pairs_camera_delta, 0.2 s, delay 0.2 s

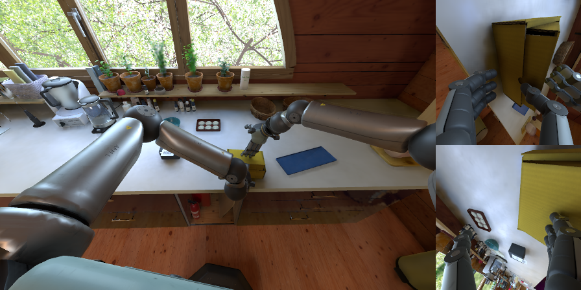R 146 -23 749, -35 25 90, -5 96 -29, 126, tips 0 -76 145, 23 78 145, 0 74 147, -23 74 146. L 129 146 702, 30 3 95, 20 -98 -4, 42, tips 0 31 145, 23 -29 147, 0 -29 147, -23 -29 147. Base. Head 9 45. Camera 667, 0 -71 -71

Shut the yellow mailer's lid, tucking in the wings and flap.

R: position x=+1 y=+6 z=+3 rotation rx=+0.1 ry=+0.1 rz=+0.2 thumb thumb_x=+0 thumb_y=+0 thumb_z=+0 index index_x=+0 index_y=+1 index_z=+0 middle middle_x=+0 middle_y=+0 middle_z=+0 ring ring_x=+0 ring_y=+0 ring_z=+1 | L: position x=+0 y=+8 z=-9 grip=-1 thumb thumb_x=+0 thumb_y=+0 thumb_z=+0 index index_x=+0 index_y=+0 index_z=+0 middle middle_x=+0 middle_y=+0 middle_z=+0 ring ring_x=+0 ring_y=+0 ring_z=+0 | base forward=+0 left=+0 turn_left=+0.0
